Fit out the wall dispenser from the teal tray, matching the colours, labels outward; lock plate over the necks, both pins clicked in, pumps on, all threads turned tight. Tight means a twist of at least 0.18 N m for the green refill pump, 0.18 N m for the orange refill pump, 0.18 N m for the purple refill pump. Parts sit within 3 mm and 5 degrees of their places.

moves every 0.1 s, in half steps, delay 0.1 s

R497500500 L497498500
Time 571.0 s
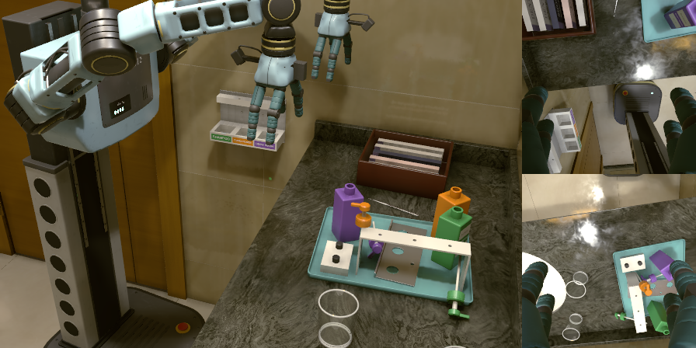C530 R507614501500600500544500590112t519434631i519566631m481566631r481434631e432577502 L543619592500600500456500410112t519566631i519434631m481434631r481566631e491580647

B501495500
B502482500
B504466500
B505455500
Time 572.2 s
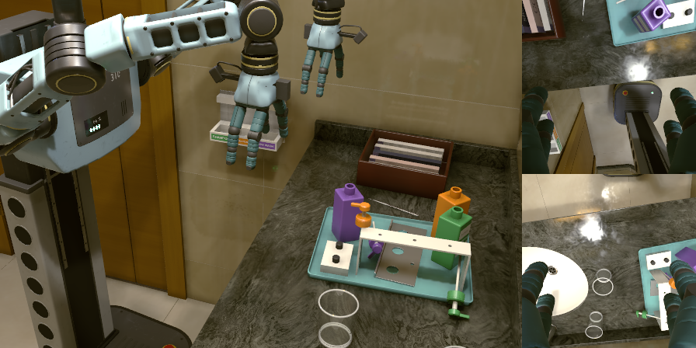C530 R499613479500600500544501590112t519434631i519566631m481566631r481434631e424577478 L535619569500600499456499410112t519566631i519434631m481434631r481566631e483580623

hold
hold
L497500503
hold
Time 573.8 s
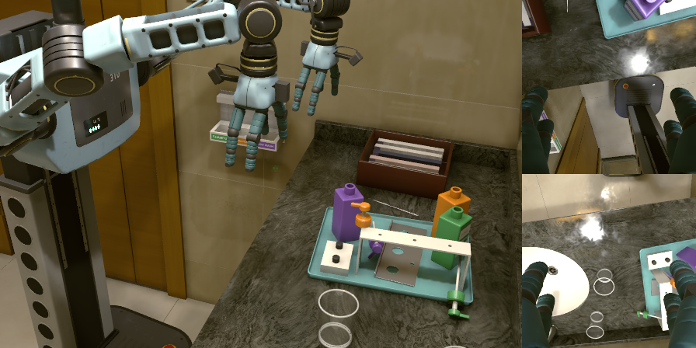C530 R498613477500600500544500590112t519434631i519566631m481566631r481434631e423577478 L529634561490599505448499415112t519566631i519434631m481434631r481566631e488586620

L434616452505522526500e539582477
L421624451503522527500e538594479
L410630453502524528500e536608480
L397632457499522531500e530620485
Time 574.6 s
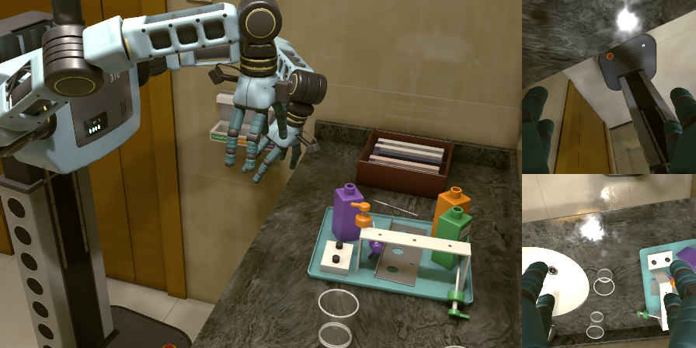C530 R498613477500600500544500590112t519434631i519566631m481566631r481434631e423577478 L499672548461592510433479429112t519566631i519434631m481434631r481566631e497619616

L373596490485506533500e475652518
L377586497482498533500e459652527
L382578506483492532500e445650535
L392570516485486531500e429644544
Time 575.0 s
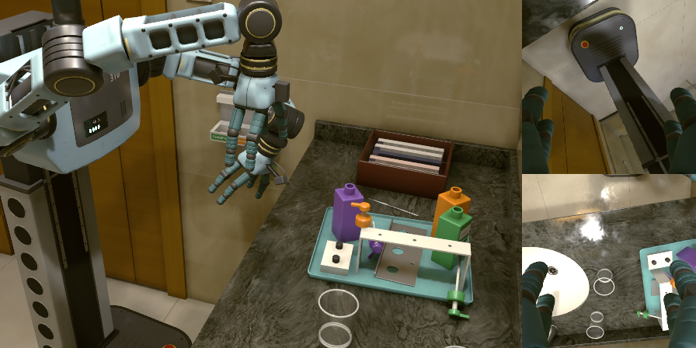C530 R498613477500600500544500590112t519434631i519566631m481566631r481434631e423577478 L482684547448585503437464431112t519566631i519434631m481434631r481566631e492643620

L402564524488480528500e416634551
L412558535491472525500e403622558
L424554544494468522500e393608564
L433552554498462518500e384592570
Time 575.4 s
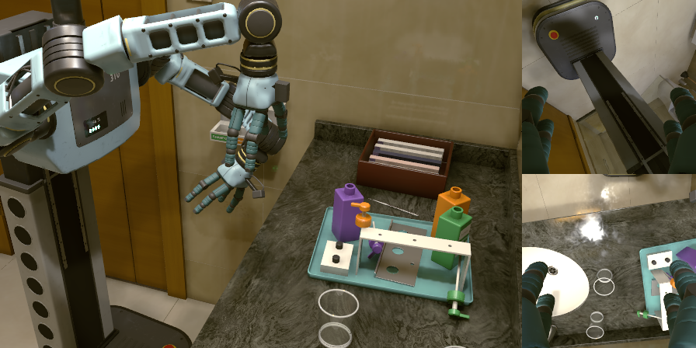C530 R498613477500600500544500590112t519434631i519566631m481566631r481434631e424577478 L466694552436576489454451426112t519566631i519434631m481434631r481566631e478662628

L441550563504460516500e379574572
L448548573508458512500e374556574
L453546582514458509500e374538574
L457544589520458506500e379522572
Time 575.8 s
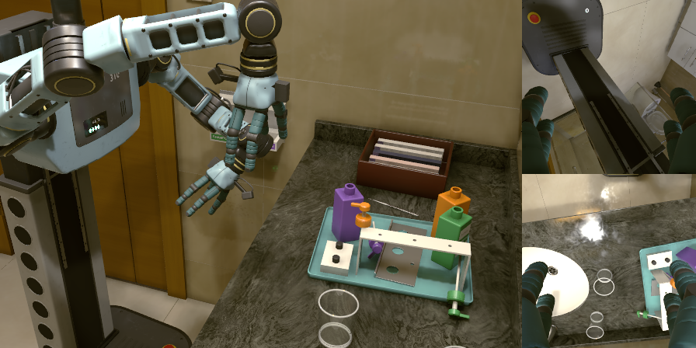C530 R498613477500600500544500590112t519434631i519566631m481566631r481434631e424577478 L460701561435573478472451418112t519566631i519434631m481434631r481566631e459672640

L461542593524460505500e384508570
L463538598527462502500e392496566
L464534596530466500500e399486562
L466528595531470498500e409476555
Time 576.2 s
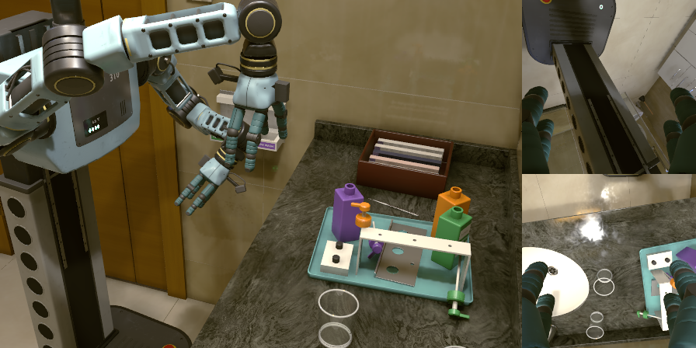C530 R498614477500600500544500590112t519434631i519566631m481566631r481434631e424577478 L454707577440575474494463407112t519566631i519434631m481434631r481566631e442673651

L469522592531474498500e419472548
L470516588528478498500e429468544
L473512580528480498500e441468539
L475508570526484498500e451468532
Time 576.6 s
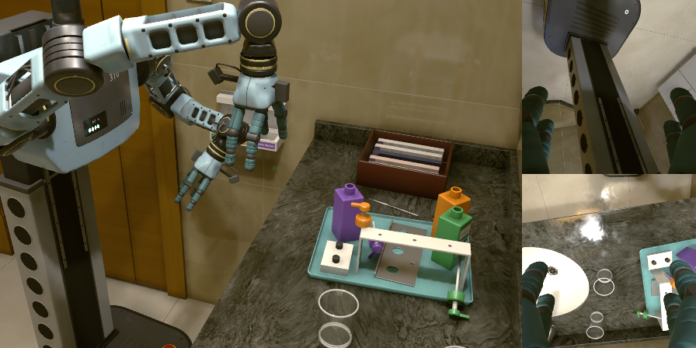C530 R498614477500600500544500590112t519434631i519566631m481566631r481434631e424577478 L450710590444579477505475403112t519566631i519434631m481434631r481566631e429668658

L478504559523488498500e461472526
L483502546517492498500
L488502534514494498500
L491500522
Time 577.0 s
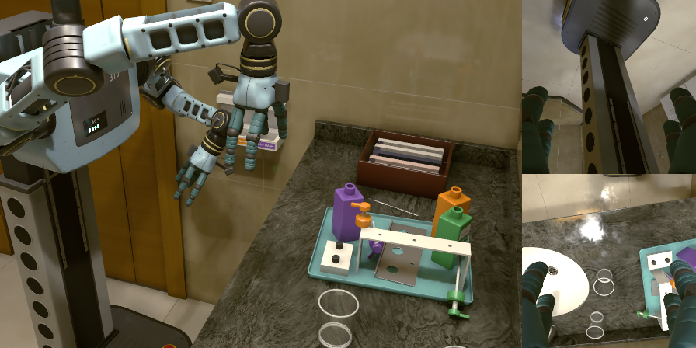C530 R498614477500600500544500590112t519434631i519566631m481566631r481434631e424577478 L447711598446582482511486402112t519566631i519434631m481434631r481566631e423664662

hold
hold
hold
hold
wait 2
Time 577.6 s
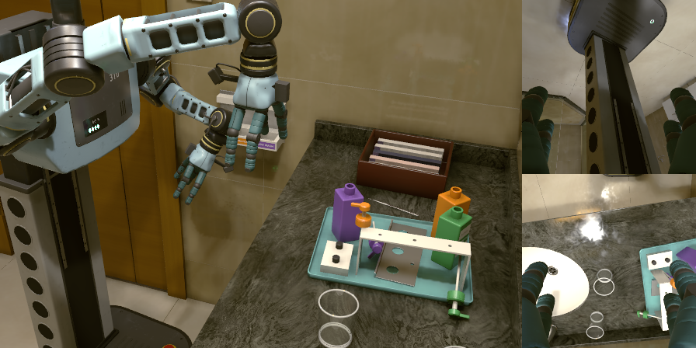C530 R498614477500600500544500590112t519434631i519566631m481566631r481434631e424577478 L447711599446583483511488401112t519566631i519434631m481434631r481566631e423663663

hold
L496498498
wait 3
R471498513501488501500t500507500i500493500m500493500r500507500
R441498528504474502500t500512500i500488500m500488500r500512500
R402496548505454506500t500511500
R370496564508440509500t500511499i500489499m500489499r500511499
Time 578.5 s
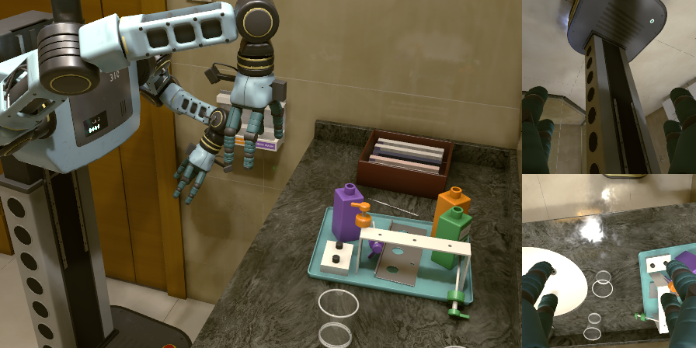C530 R494614479499600501538500593099t519443631i519558632m481558632r481442632e417573474 L447711599446583483511488401112t519566631i519434631m481434631r481566631e422663663

R349496576507430510500t500511500i500489500m500489500r500511500
R340496581504424510500t500511500i500489500m500489500r500511500
R337498581501424504500t500506500i500494500m500494500r500506500e394478454
R343500575499428499500t500513499i500481499m500481499r500519499e395486458
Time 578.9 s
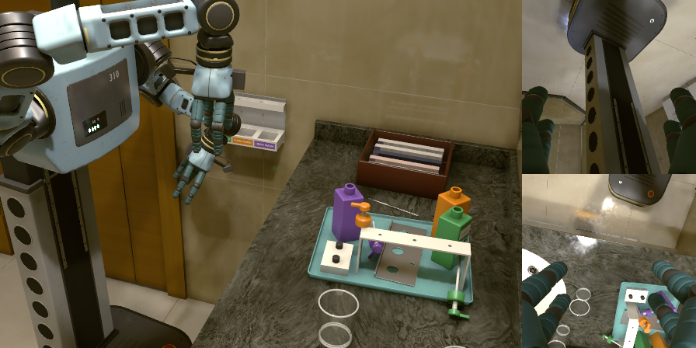C530 R469613492494600502497498600072t519457631i519545631m481545631r481455631e401568465 L447711599446583483511488401112t519566631i519434631m481434631r481566631e423663663

R363502562499442493500t500504500i500496500m500496500r500504500e405494463
R391502544499456490500t500502500i500497500m500497500r500503500e420504468
R430502527500472492500e447506478
hold
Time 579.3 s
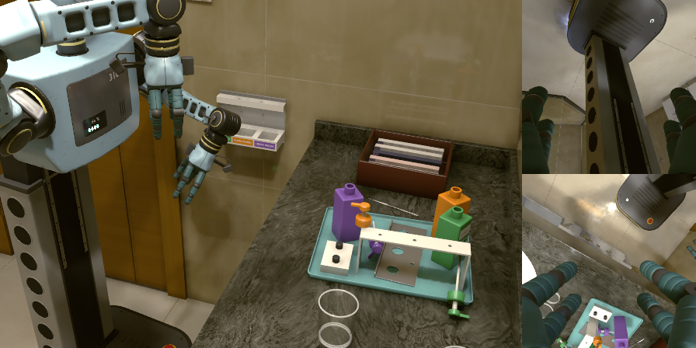C530 R451613500499600499471501596061t519461631i519538631m481538631r481462631e388568460 L447710599446583483511488401112t519566631i519434631m481434631r481566631e423663663

hold
hold
R496500501
hold
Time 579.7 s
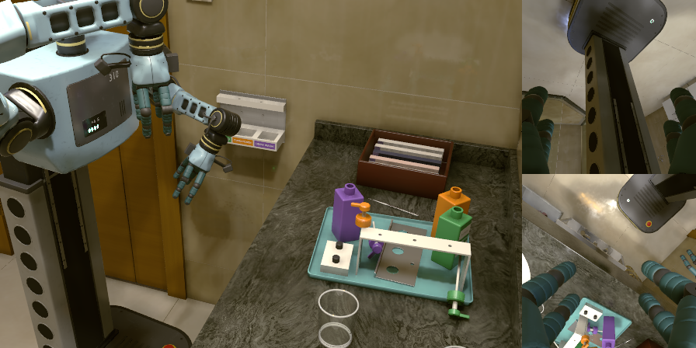C530 R450614501500600500468500595061t519461631i519539631m481539631r481461631e386568459 L447711599446583483511488401112t519566631i519434631m481434631r481566631e423663663

hold
B501500504
B503500512
B505501521
B506501529
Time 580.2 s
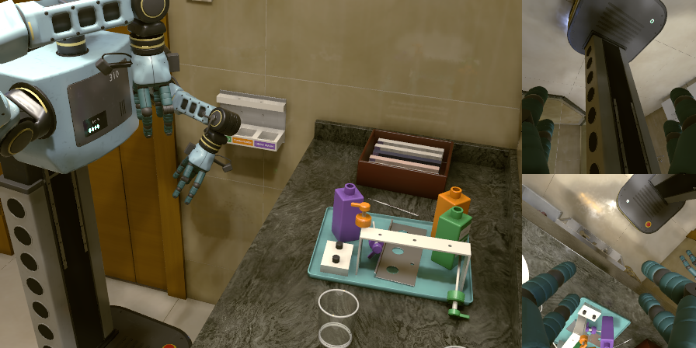C530 R452614502500600500465500594061t519461631i519539631m481539631r481461631e391568459 L446710601447583482514488402112t519566631i519434631m481434631r481566631e421663663

B508502537
B510502546
B511502553
B512502559
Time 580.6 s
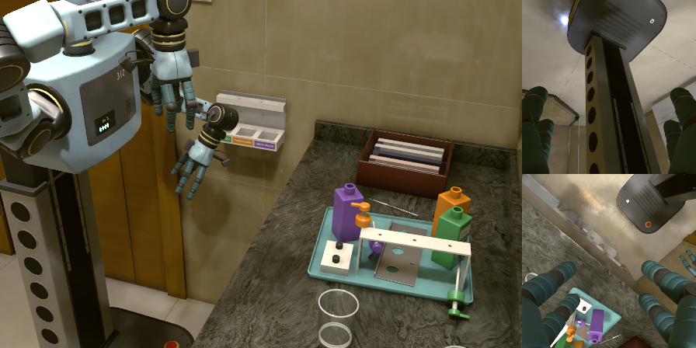C530 R464614511500600500454500589061t519461631i519539631m481539631r481461631e408568459 L445710607450583475527488405112t519566631i519434631m481434631r481566631e412663666

B514503565
B516504571
B516504575
B517504579
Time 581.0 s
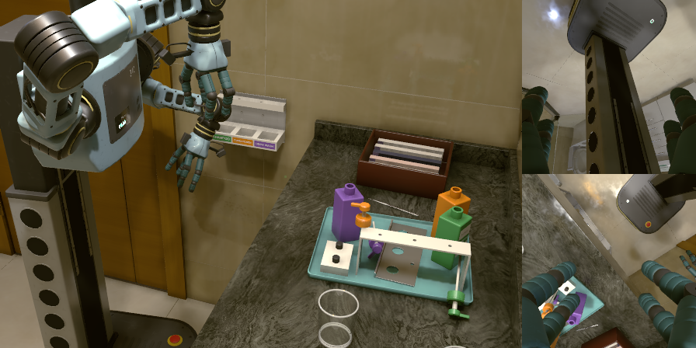C530 R480614526500600500437500577061t519461631i519539631m481539631r481461631e435568465 L442710617456583465546488412112t519566631i519434631m481434631r481566631e397663668

B518504582
L497500500 B518504584
B518504584
B518504585
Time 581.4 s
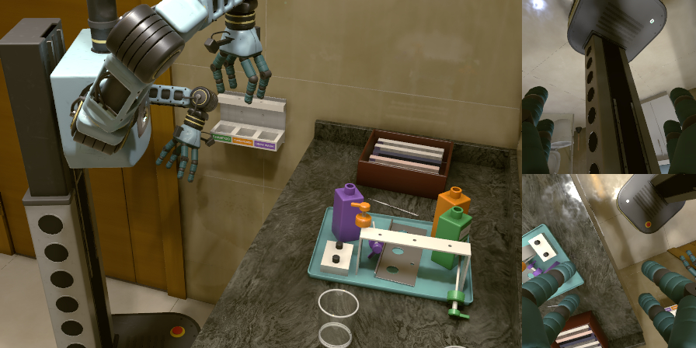C530 R493614545500600500422500562061t519461631i519539631m481539631r481461631e466568478 L436711626464583457564488424112t519566631i519434631m481434631r481566631e379663666

B518504584
B518504583
B517504580
B516504576
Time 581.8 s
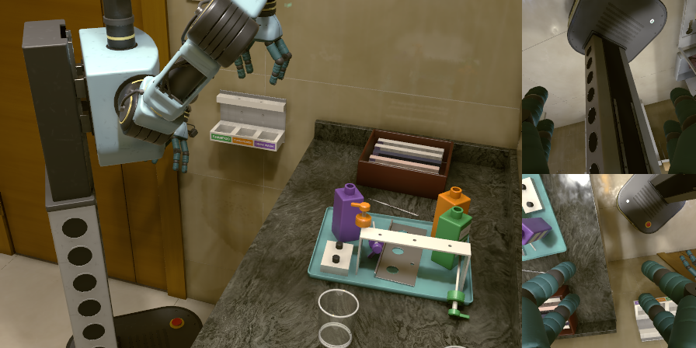C530 R502614574500600500408500538061t519461631i519539631m481539631r481461631e492568499 L426711636477583448582488444112t519566631i519434631m481434631r481566631e362663659

B515503572
B515503567
B514503562
B512503555
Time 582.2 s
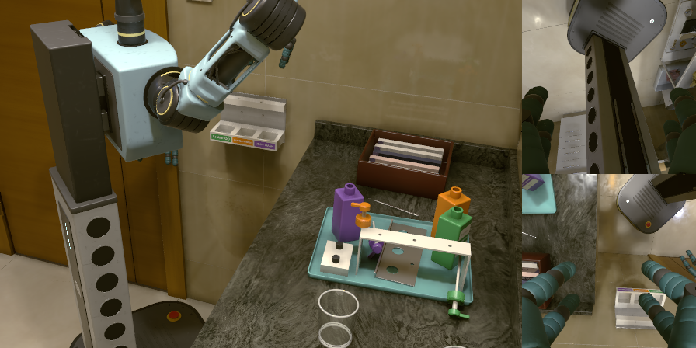C530 R504614595500600500402500519061t519461631i519539631m481539631r481461631e510568520 L418711641488583445591488461112t519566631i519434631m481434631r481566631e350663652

B510502548
B508501540
B507501532
B505501524
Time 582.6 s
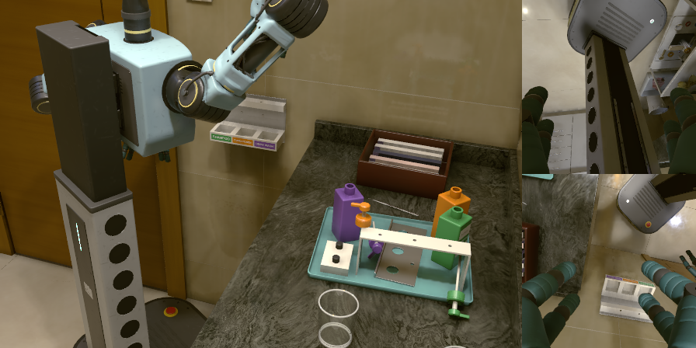C530 R503614609500600500400500507061t519461631i519539631m481539631r481461631e518568534 L411711644495583444595488473112t519566631i519434631m481434631r481566631e344663645

B503501516
hold
hold
hold
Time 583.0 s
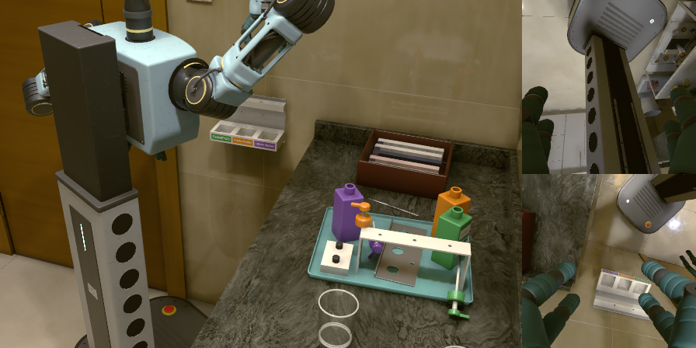C530 R503614612500600500400500504061t519461631i519539631m481539631r481461631e519568538 L410711644497583444596488476112t519566631i519434631m481434631r481566631e342663644

hold
hold
hold
hold
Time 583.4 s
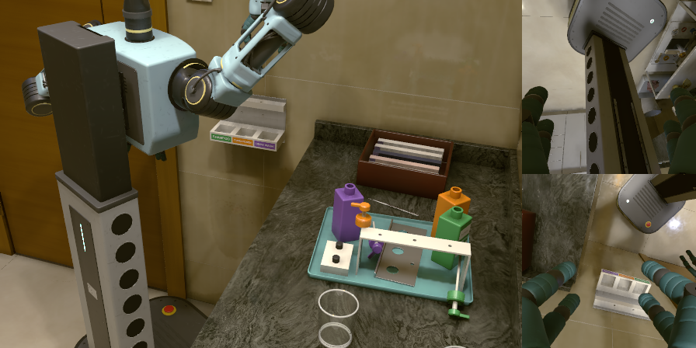C530 R503614612500600500400500504061t519461631i519539631m481539631r481461631e519568538 L410711644496583444596488476112t519566631i519434631m481434631r481566631e342663644

hold
R510488488501486501500
R523484475501466501500
R551502452504432504500
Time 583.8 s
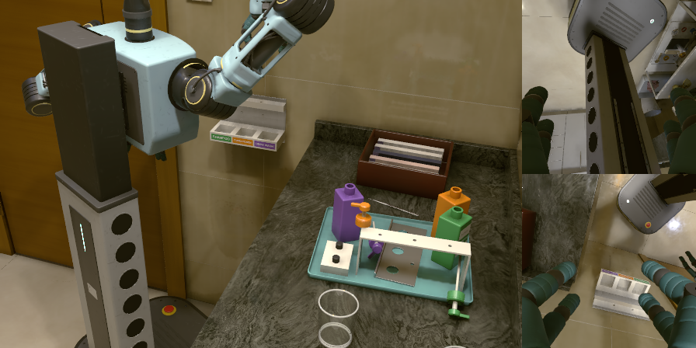C530 R505612610499600500400499494061t519461631i519539631m481539631r481461631e520569537 L410711644497583444596488476112t519566631i519434631m481434631r481566631e342663644

R573530432507402507500
R592558411510380507500
R602574399514366506500e548624393
R606584390518362502500e528634384
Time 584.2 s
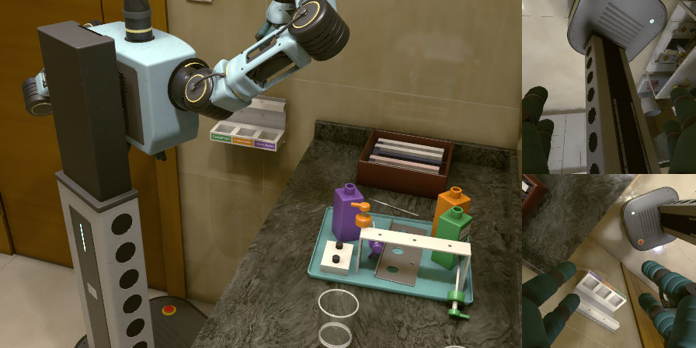C530 R519620598494600504422498437061t519461631i519539631m481539631r481461631e529583524 L410711644497583444596488476112t519566631i519434631m481434631r481566631e342663644

R604592386521360496500
R600594382522360491500
R598596376522362485500
R592596370519366479500
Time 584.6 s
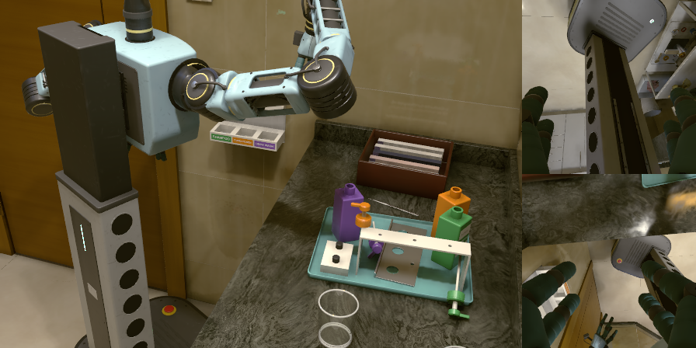C530 R535635580491599512485510402061t519461631i519539631m481539631r481461631e529606506 L410711644497583444596488476112t519566631i519434631m481434631r481566631e342663644

R587594364516368477500
R580590357509370472500e425626425
R573584352501372472500e417604432
R562574352491378476500e421568445
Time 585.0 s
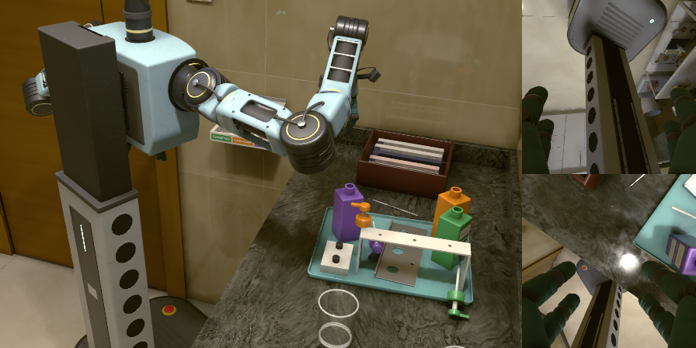C530 R547647561495599514545515412062t519461631i519539631m481539631r481461631e518626492 L410711644497583444596488476112t519566631i519434631m481434631r481566631e342663644

R552566356478388479500e428528452
R537560384476414486500e442502461
R521556417478440491500e456490470
R511540454e474492484
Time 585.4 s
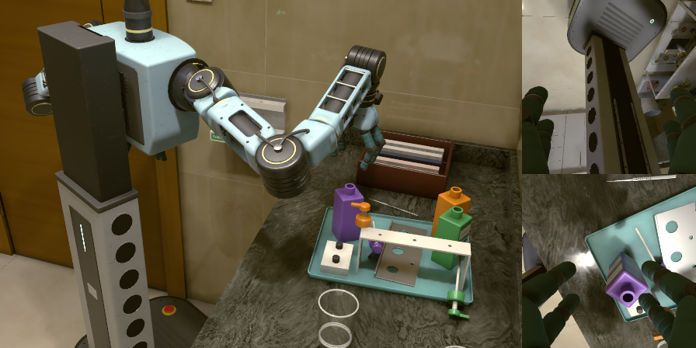C530 R554657542499600504583503444062t519461631i519539631m481539631r481461631e508629486 L410711644496583444596488476112t519566631i519434631m481434631r481566631e342663644

R504524477492484497500e488490492
Re493496496
hold
hold
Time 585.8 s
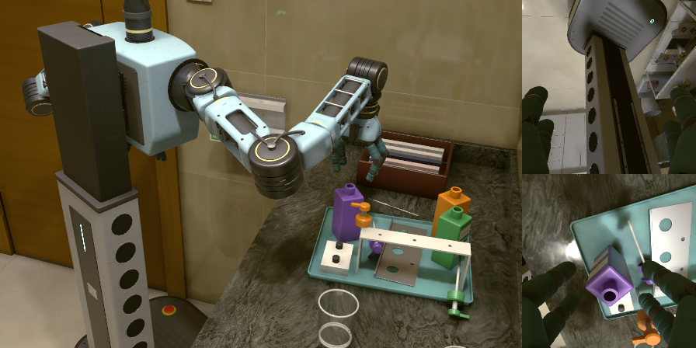C530 R554660539500600500587500450062t519461631i519539631m481539631r481461631e506628484 L410711644496583444596488476112t519566631i519434631m481434631r481566631e342663644

hold
R495502494501480499500e489494494
R491508487501454499500e475486485
R485514478501422499500e463472477
R481522471501400499500e458474479
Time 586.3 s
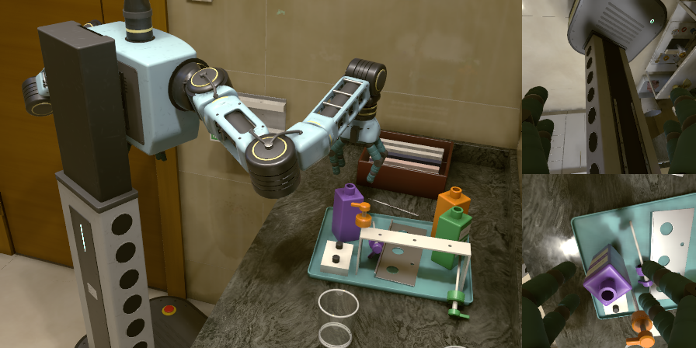C530 R553661538500600501594500467062t519461631i519539631m481539631r481461631e504627483 L410711644496583444596488476112t519566631i519434631m481434631r481566631e342663644

R480540470500396500500e457482480
R481556471497404500500e461492485
R487566480497434500500e471498489
R492566488497462500500e478502491
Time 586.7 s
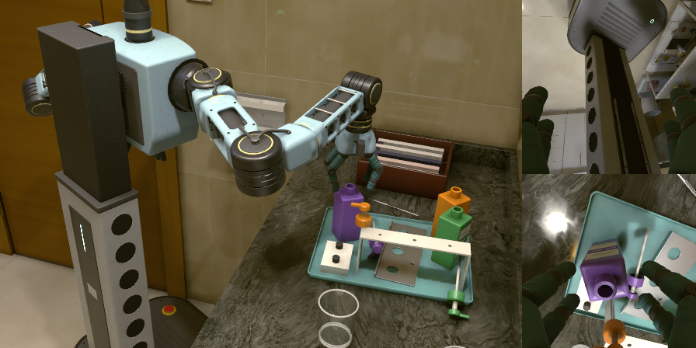C530 R550670533500600500598500520062t519461631i519539631m481539631r481461631e497624480 L410711644496583444596488476112t519566631i519434631m481434631r481566631e342663644

R493550496
R496528498500494500500
R497512500
hold
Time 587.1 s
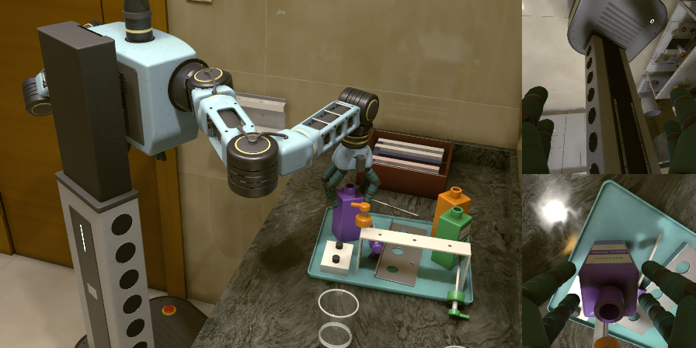C530 R550675533500600500597500524062t519461631i519539631m481539631r481461631e496625479 L410711644496583444596488476112t519566631i519434631m481434631r481566631e342663644

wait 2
Rt500505500i500495500m500495500r500505500
hold
Rt500505500
Rt500505500i500495500m500495500r500505500
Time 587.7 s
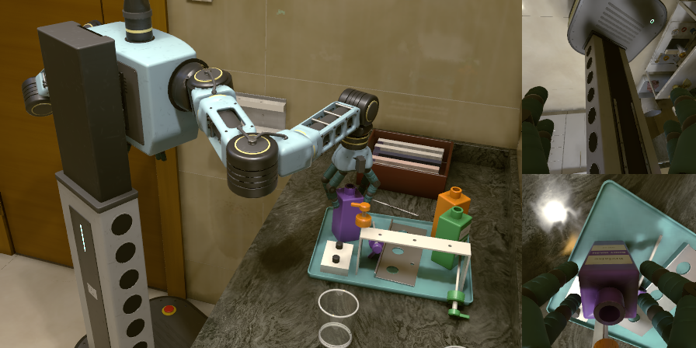C530 R550675533500600500597500524053t519466631i519535631m481535631r481465631e496625479 L410711644496583444596488476112t519566631i519434631m481434631r481566631e342663644

Rt500505500i500495500m500495500r500505500
Rt500502500i500495500m500495500r500505500
Ri500498500m500498500r500502500
Rt500509498i500486497m500486497r500514497
Rt500518495i500474492m500473492r500526492
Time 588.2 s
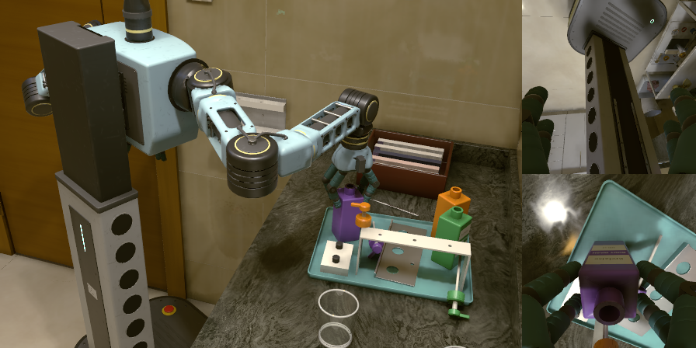C530 R550675533500600500597500524047t519469631i519532631m481532631r481469631e496625479 L410711644496583444596488476112t519566631i519434631m481434631r481566631e342663644

Rt500523493i500466488m500466488r500534488
R499488501
R500468500
R497448517500510500500
R490436545500530500500
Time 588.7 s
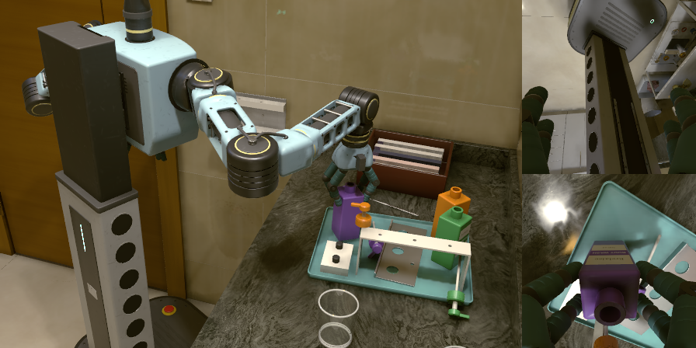C530 R550671534500600500598500522046t519470630i519531631m481531631r481470631e496624480 L410710644496583444596488476112t519566631i519434631m481434631r481566631e342663644

R479436586500556500500
R467446623500584500500
R457456647500604500500
R448462661500618500500
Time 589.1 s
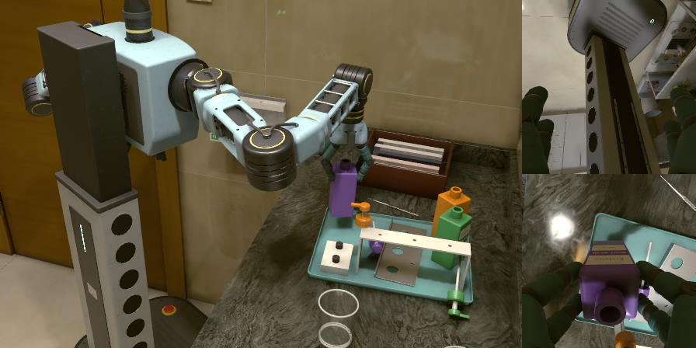C530 R546662552500600500598500479046t519470630i519531631m481531631r481470631e508622485 L410711644496583444596488476112t519566631i519434631m481434631r481566631e342663644

R439460663500624500500
R432456662501628501500
R427448659503630500500
R423440654503632500500e597452633
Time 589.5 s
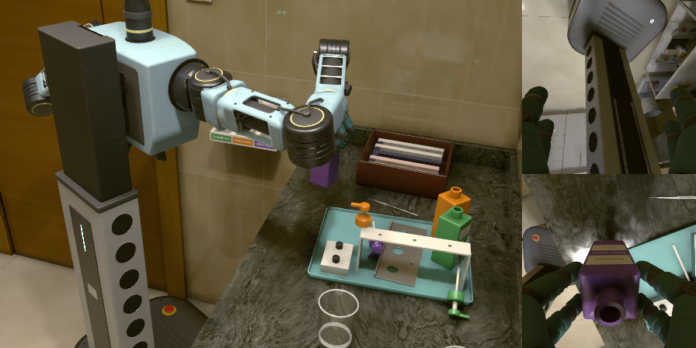C530 R536656576500600499563499422046t519470630i519531631m481531631r481470631e526617500 L410711644496583444596488476112t519566631i519434631m481434631r481566631e342663644

R420436652503634500500
R420436649500636500500
R420448649500638500500
R420464649500640500500e533440667
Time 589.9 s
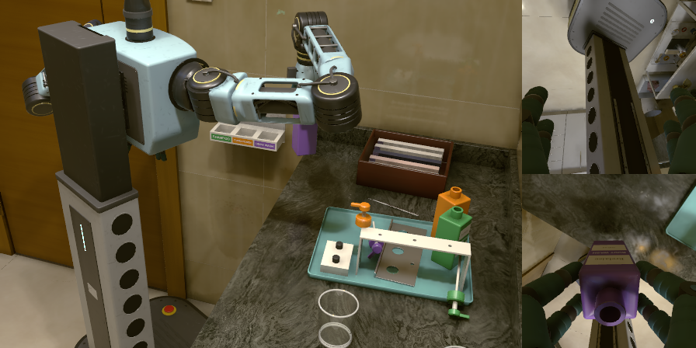C530 R525647600500600499496499400046t519470630i519531631m481531631r481470631e538608523 L410711644496583444596488476112t519566631i519434631m481434631r481566631e342663644

R424490650503640500500e516450663
R430514648503640500500e500458658
R438538645503640500500
R444556642503640500500
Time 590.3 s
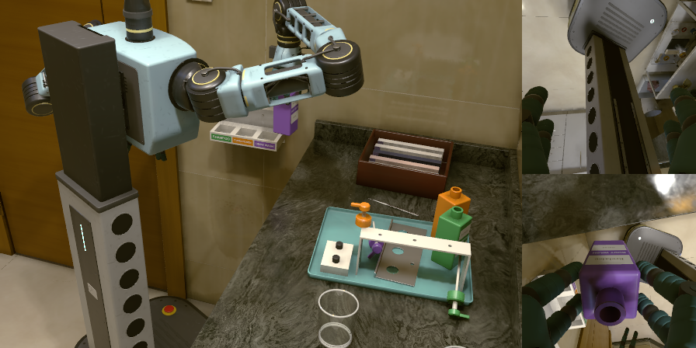C530 R515648620500600499437499422046t519470630i519531631m481531631r481470631e540601548 L410711644496583444596488476112t519566631i519434631m481434631r481566631e342663644

R450570637501640499500
R454580633501640499500
R459584629501636499500
R466584628504628499500
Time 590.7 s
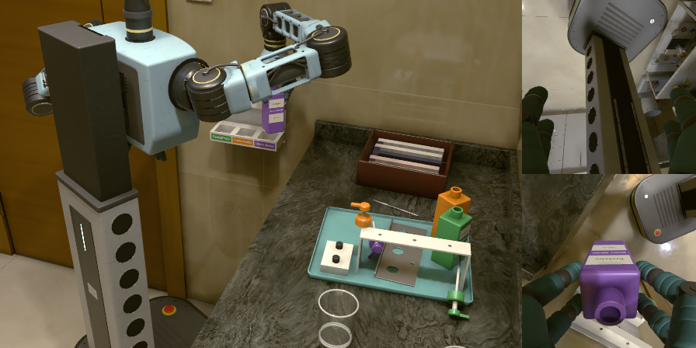C530 R507661643500600498400500494046t519470630i519531631m481531631r481470631e535602570 L410711644496583444596488476112t519566631i519434631m481434631r481566631e342663644

R478576614504604499500
R492560597504570499500
R503540568
R507522540
